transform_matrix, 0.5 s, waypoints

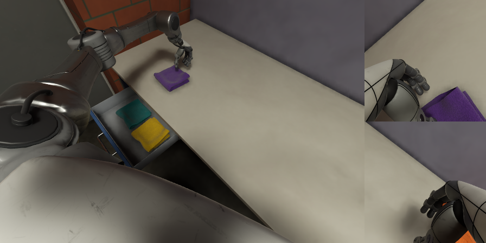R 373 -591 1002, -1 0 -100, 91 -41 0, 46, tips 14 20 134, 25 82 135, 6 82 135, -11 82 131. L 753 326 889, -21 10 -97, -87 43 24, 53, tips 13 -16 134, 25 -85 135, 6 -85 135, -11 -86 132. Base. Head 25 58. Camera 118 28 1430, 48 22 -85, 42 -91 0
right matrix: 0.413 0.911 -0.005 0.373 0.911 -0.413 -0.001 -0.591 -0.003 -0.004 -1.000 1.002; gripper: 0.046; thumb: 0.014 0.020 0.134; index: 0.025 0.082 0.135; middle: 0.006 0.082 0.135; ring: -0.011 0.082 0.131
left matrix: -0.441 -0.872 -0.212 0.753 -0.897 0.429 0.103 0.326 0.002 0.236 -0.972 0.889; gripper: 0.053; thumb: 0.013 -0.016 0.134; index: 0.025 -0.085 0.135; middle: 0.006 -0.085 0.135; ring: -0.011 -0.086 0.132
base: 0.000 0.000 0.000
head: 0.435 1.011

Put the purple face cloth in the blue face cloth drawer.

right matrix: 0.413 0.911 -0.005 0.373 0.911 -0.413 -0.001 -0.591 -0.003 -0.004 -1.000 1.003; gripper: 0.045; thumb: 0.013 0.021 0.134
left matrix: -0.447 -0.894 -0.011 0.690 -0.894 0.447 0.004 0.357 0.001 0.012 -1.000 0.913; gripper: 0.051; thumb: 0.013 -0.017 0.134; index: 0.025 -0.084 0.135; ring: -0.011 -0.085 0.132
head: 0.434 1.011
